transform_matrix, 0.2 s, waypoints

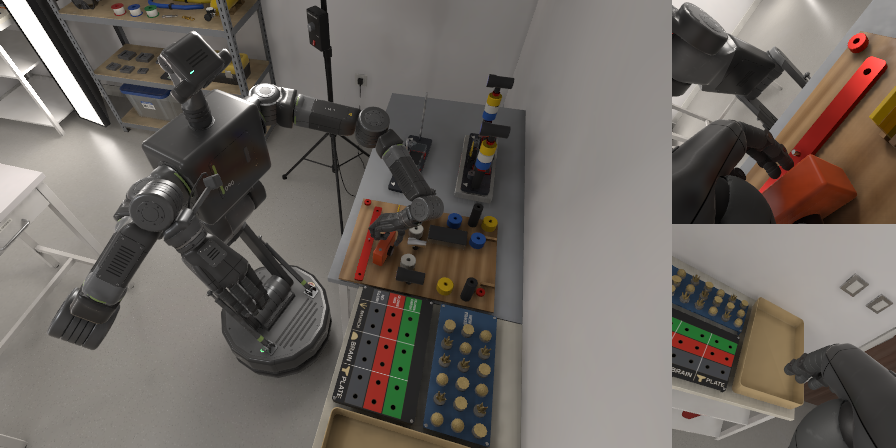R 382 -308 449, 0 0 -100, 100 0 0, 96, tips 15 -12 123, 21 106 124, 4 106 125, -13 107 122, -28 104 102. L 464 186 68, 1 -14 -99, 100 7 0, 49, tips 15 -15 124, 24 -79 126, 6 -79 125, -10 -40 66, -21 -39 60. Base. Camera 770 -511 1126, -36 50 -79, 84 54 -5
right matrix: 0.002 1.000 0.003 0.382 1.000 -0.002 -0.002 -0.308 -0.002 0.003 -1.000 0.449; gripper: 0.096; thumb: 0.015 -0.012 0.123; index: 0.021 0.106 0.124; middle: 0.004 0.106 0.125; ring: -0.013 0.107 0.122; little: -0.028 0.104 0.102
left matrix: -0.074 0.997 0.011 0.464 0.987 0.075 -0.141 0.186 -0.142 0.000 -0.990 0.068; gripper: 0.049; thumb: 0.015 -0.015 0.124; index: 0.024 -0.079 0.126; middle: 0.006 -0.079 0.125; ring: -0.010 -0.040 0.066; little: -0.021 -0.039 0.060
base: 0.000 0.000 0.000

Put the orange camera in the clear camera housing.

left matrix: -0.074 0.997 0.011 0.463 0.987 0.075 -0.141 0.187 -0.142 0.001 -0.990 0.069; gripper: 0.050; thumb: 0.015 -0.014 0.124; ring: -0.010 -0.041 0.067
base: 0.000 0.000 -0.001
